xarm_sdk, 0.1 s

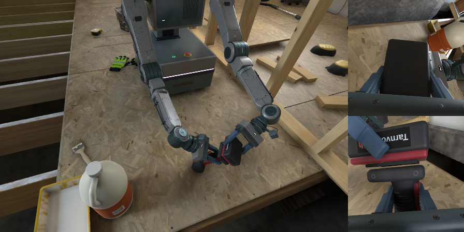R 800 -48 103, 45 77 -45, 84 -53 -7, 40. L 809 -4 162, 19 -82 -54, -52 -55 65, 75. Camera 1085 -377 773, -63 25 -73, 33 94 3
right.set_servo_cartesian([800.0, -48.0, 103.4, -170.7, -62.9, 49.4])
right.set_gripper_position(307)
left.set_servo_cartesian([809.0, -4.1, 161.8, 129.8, -31.8, -10.8])
left.set_gripper_position(579)

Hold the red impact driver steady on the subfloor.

right.set_servo_cartesian([799.8, -48.1, 105.0, -170.7, -63.0, 49.3])
right.set_gripper_position(229)
left.set_servo_cartesian([816.0, -8.6, 164.7, 129.8, -32.1, -10.7])
left.set_gripper_position(501)
